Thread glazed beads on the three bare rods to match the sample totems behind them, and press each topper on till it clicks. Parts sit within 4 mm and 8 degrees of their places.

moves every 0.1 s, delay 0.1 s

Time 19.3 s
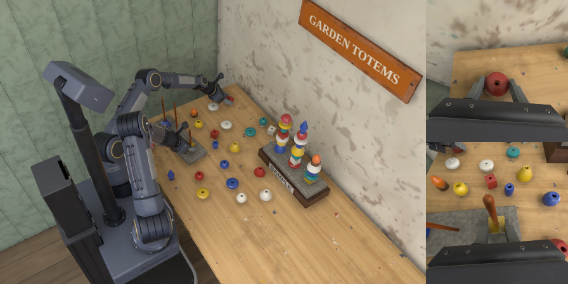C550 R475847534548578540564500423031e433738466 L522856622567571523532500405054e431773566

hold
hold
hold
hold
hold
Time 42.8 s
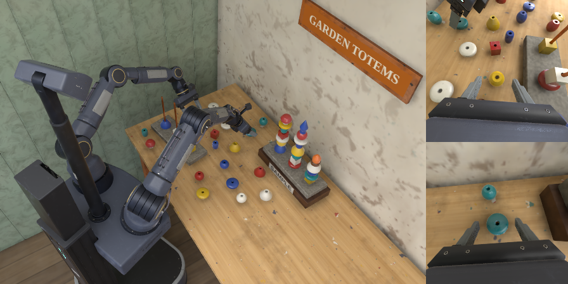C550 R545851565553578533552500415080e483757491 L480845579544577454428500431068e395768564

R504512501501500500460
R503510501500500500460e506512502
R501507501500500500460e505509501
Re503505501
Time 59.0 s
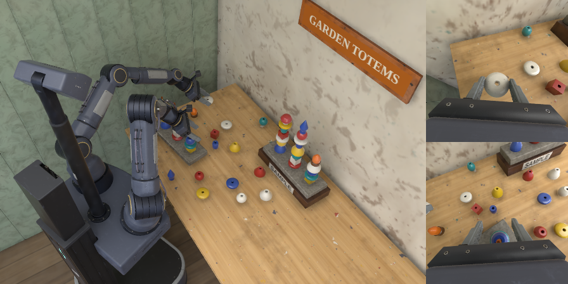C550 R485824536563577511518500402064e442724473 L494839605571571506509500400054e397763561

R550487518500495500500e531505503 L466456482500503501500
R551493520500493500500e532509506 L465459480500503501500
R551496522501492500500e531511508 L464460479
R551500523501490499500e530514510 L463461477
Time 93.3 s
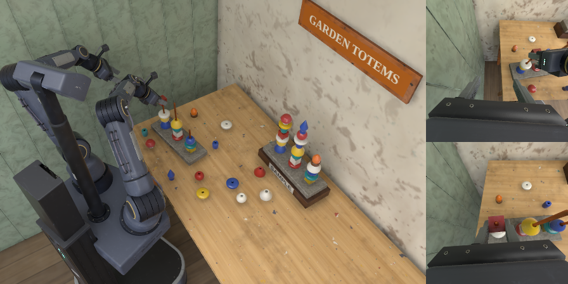C550 R443812572548578540564500424031e416732477 L396791590558576529545500410074e334718505

R500531499
R500527499
R500518499500500500521
R500509498
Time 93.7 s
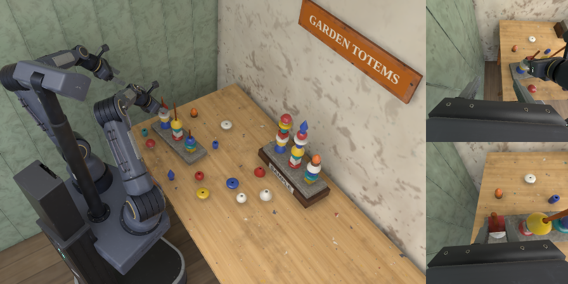C550 R443824572548578541565500424031e413737481 L396791590558576529545500411074e334718505

R501505498
hold
hold
hold
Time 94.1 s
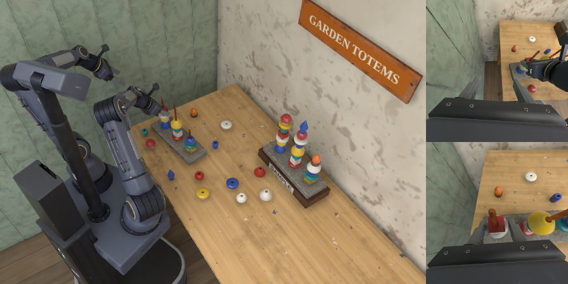C550 R443826572548578540565500424052e412738482 L396791590558576529545500410074e334718505

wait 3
R496494496
R492487493
R487474487499499501500
R486465483498497503500
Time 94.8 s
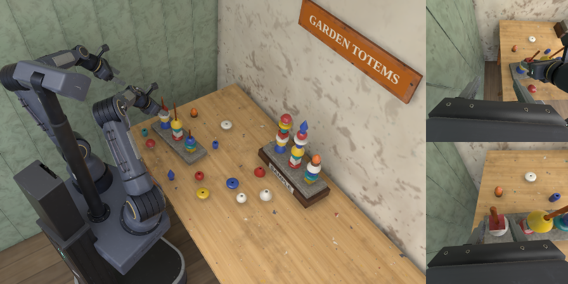C550 R441824571548578540565500424052e411736481 L396791590558576529545500410074e334718505

R489457480497497504500
R496457478496498504526 L501498498500500501481
R506458477496498504500 L504495495
R514460474495499505500 L509491491499500502500
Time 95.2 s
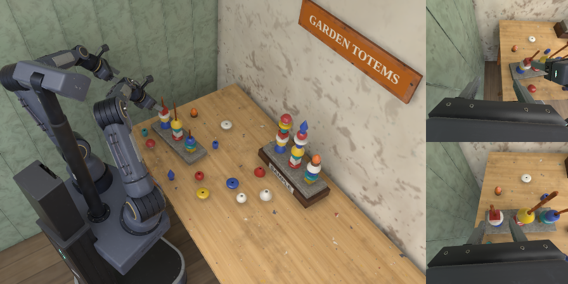C550 R437808564543581539567500426052e417727470 L396791590558577529545500410074e334718505

R525467472495500505500 L519487486499500502500
R533471471496501505500 L528484483498499503500
R541477470497502504500 L536485481498499504500
R544483469497504502500 L540488481498498504500
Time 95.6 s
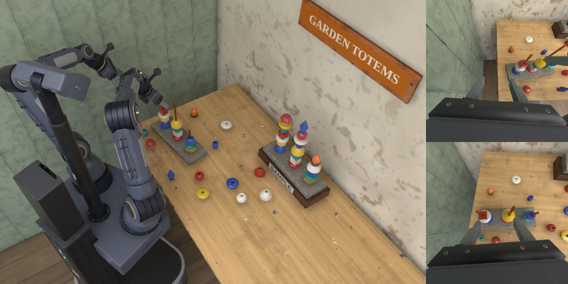C550 R446793553537587534568500427078e430718458 L403787585555579527545500411055e332718504

R547489469498504501500 L543492482498497503500
R548494470499504501500 L544494482499496503500
R551498469499504501500 L545497482499495503500
R550502470499505501500 L546499482499494502500
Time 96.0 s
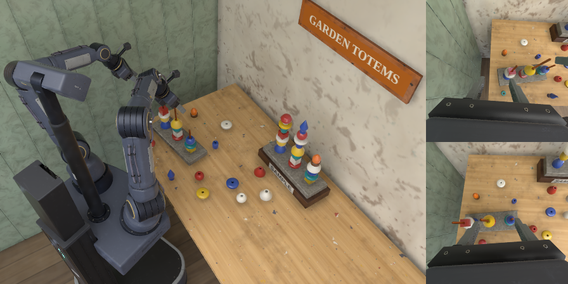C550 R465789541536588530564500423078e442714448 L420783578550582527549500413055e337717508

R551506469500505500500 L547502482499493502500
R549509470500504499500 L546505483499493502500
R549511469501504499500 L547507482499492501500
R548514470501504498500 L547510482499491500500e543497506
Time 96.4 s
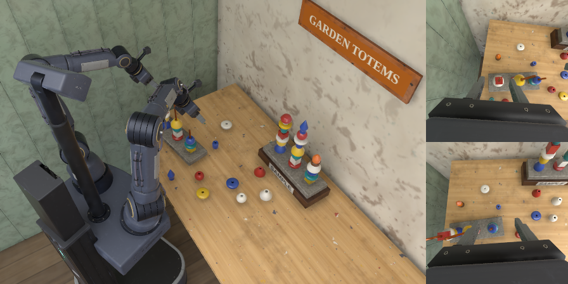C550 R486791529537589527559500420078e450713440 L439784571544585530556501417055e348716514

R547516470501504498500 L547513482499489500500
R545518471501504498500 L546516482500488500500
R546520470501504497500 L547521481500487500500
R543521471502504497500 L545522482501487499500
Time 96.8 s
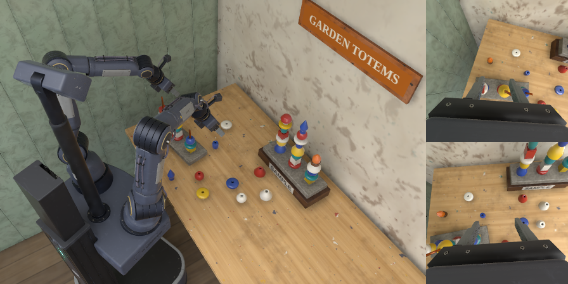C550 R506798517540588527555500416078e456713435 L459790564538585535568500427055e368715516

R543523470502504497500 L544525481501486499500
R542525470502503497500 L542528481501485499500
R540527471502503497500 L538530482501485499500
R539529470502503496500 L536532482502485498500
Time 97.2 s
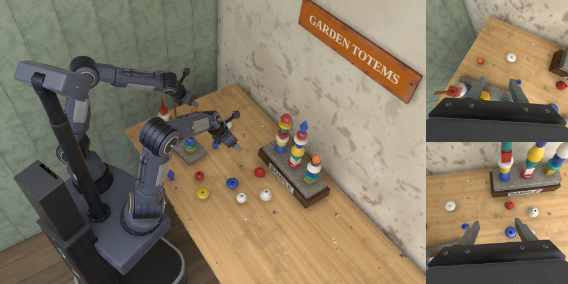C550 R524808505545585527551500414078e461714435 L478800557531585543581500442055e391719511

R536529470502503496500 L532534483503485498500
R533529471502502496500 L529535483503485498500
R530530472501502496500 L526537483503485498500
R528531473501502496500 L524540483504485498500
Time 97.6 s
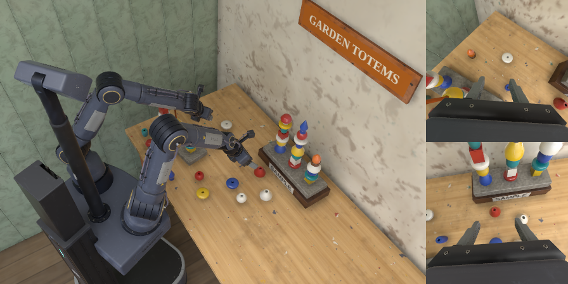C550 R540820493550582527547500412078e467717441 L492815550522583552592500461055e413729501

R526533472502502497500 L520542483504485499500
R523535470502502497500 L515543483504486499500
R516535472501502497500 L509541486503489499500
R509530476501502497500 L504535490503493499500
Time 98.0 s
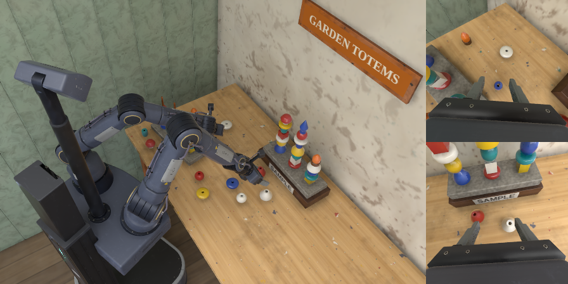C550 R552834481554579528545500411078e478723448 L501832543511580560598500482055e429745490

R503521483 L500525494502496499500
R500513489 L498516496501498500500
R498506495500501500500 L498507498
hold
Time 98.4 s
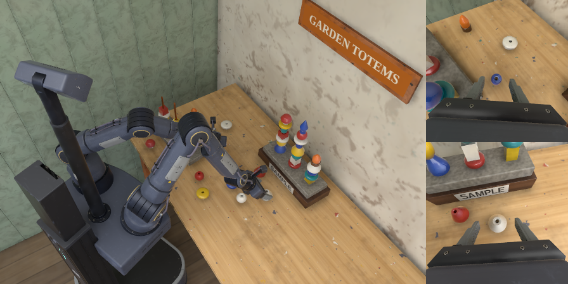C550 R554844474557577528543500410078e485729454 L503844540507578563599500489055e435754486

hold
hold
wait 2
L498499501
R498499501 L498499502
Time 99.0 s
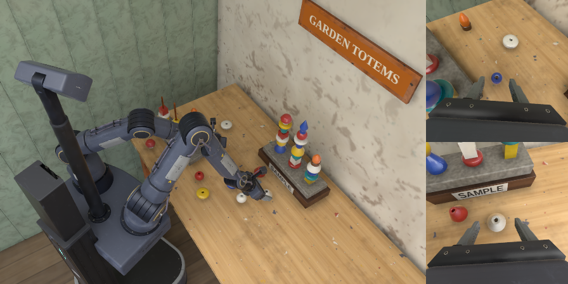C550 R554845473557578527543500410078e485729455 L502845539507578563599500489055e436755486

hold
R498499501
hold
hold
L499505502
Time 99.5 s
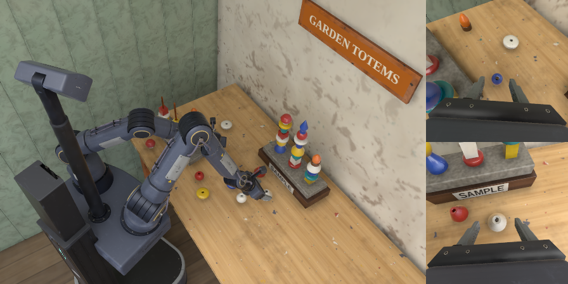C550 R554845474557578527543500410078e485729455 L502845540507578563599500489055e436755486

L499512505500500499500
L499516507
L499516507
L500516507
